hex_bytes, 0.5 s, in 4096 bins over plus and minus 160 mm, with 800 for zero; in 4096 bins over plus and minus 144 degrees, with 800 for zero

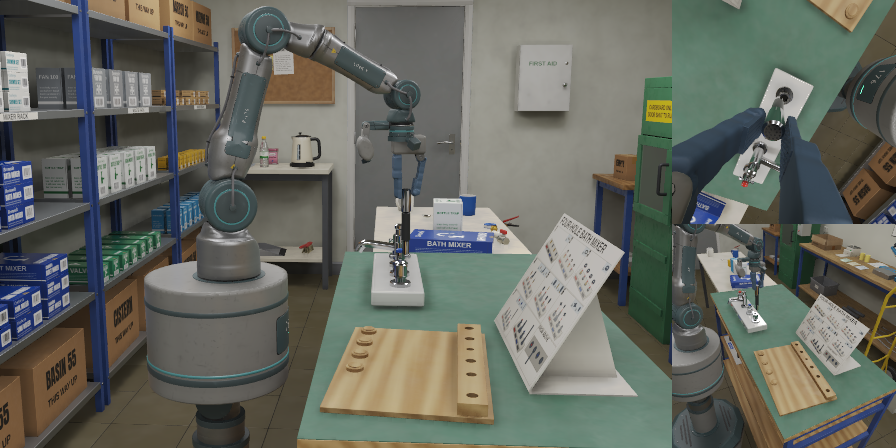R 167 242 1831, 1 100 0, -100 1 -7, 25. Base. Camera 528, 0 17 98, 100 0 0

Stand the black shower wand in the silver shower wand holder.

80186D9827F7801800FFF800800800
